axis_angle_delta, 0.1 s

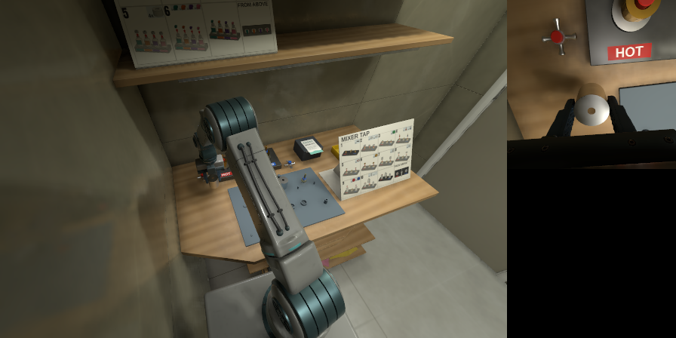R 626 130 89, 0 0 -100, 0 -100 0, 45. Base. Head -17 46. Camera 1 127 772, 67 -20 -72, -29 -96 0

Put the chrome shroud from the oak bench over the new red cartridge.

position: 4.1 -2.0 4.7; gripper: 3.5
